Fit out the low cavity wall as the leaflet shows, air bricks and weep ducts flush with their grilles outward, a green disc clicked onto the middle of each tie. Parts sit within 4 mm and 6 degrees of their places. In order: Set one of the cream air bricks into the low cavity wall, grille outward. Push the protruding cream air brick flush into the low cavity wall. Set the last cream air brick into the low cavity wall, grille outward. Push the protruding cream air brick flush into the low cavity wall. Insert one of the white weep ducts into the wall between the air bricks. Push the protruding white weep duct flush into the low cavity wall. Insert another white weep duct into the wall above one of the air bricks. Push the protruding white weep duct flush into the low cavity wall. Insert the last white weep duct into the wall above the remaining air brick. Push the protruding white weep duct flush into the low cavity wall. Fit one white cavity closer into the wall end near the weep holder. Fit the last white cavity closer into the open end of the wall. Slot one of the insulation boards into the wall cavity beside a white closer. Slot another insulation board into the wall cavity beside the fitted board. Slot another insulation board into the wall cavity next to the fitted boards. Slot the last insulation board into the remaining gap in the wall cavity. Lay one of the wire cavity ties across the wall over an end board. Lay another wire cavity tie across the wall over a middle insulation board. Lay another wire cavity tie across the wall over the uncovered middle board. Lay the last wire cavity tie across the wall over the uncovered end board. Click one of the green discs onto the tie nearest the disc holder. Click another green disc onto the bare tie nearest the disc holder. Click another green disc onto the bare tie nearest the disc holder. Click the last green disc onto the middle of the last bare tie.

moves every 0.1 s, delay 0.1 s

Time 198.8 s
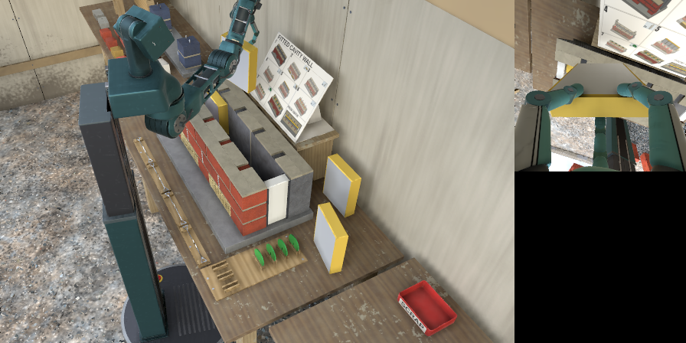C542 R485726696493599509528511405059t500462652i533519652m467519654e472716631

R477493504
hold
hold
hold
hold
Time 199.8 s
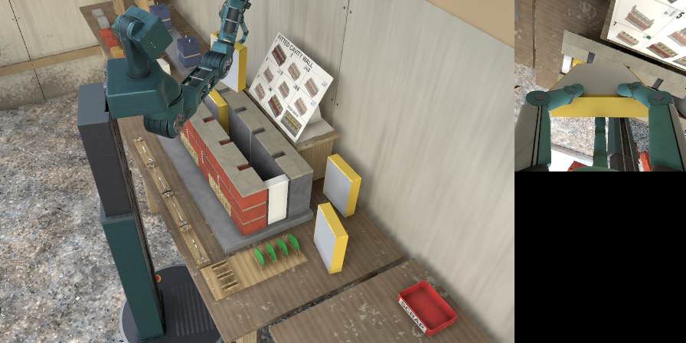C542 R477725696492599509529511405059t500462652i533519652m467519654e467715632

R494497497 B447502472
B440502471
B438502472
B440502473
B447502476
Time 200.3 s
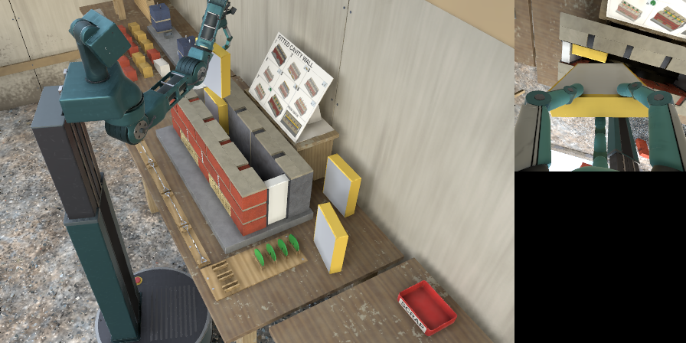C542 R460724682494599510518511402059t500462652i533519652m467519654e443716619

B458501482
R502501501 B471501488
B486501494
hold
hold
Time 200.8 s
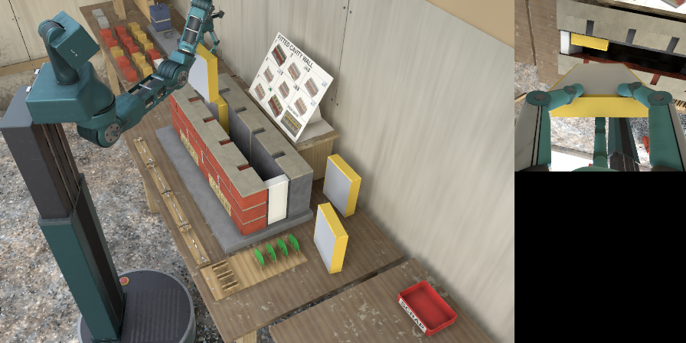C542 R452724678495599510514511402059t500462652i533519652m467519654e433716615

hold
hold
hold
hold
hold
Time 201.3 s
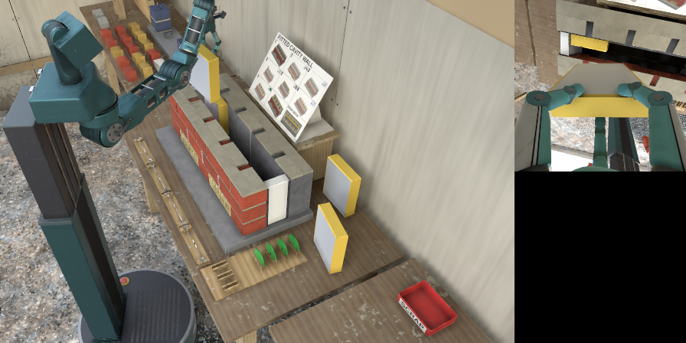C542 R452725678494599510514511402059t500462652i533519652m467519654e433716615

hold
R510506497500501499500 B500500500
R518512493499503498500
R526517489499507495500
R530520487498510493500
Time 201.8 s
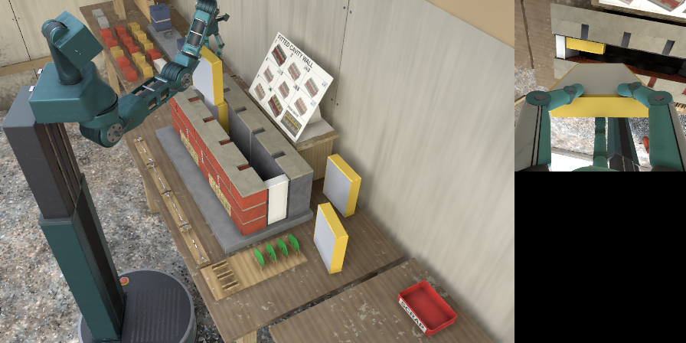C542 R459729676498600509510509401059t500462652i533519652m467519654e435719614

R532521487498510492500
R531521488498509493500
R523519491498507495500
R514517495499504496500
R506510498
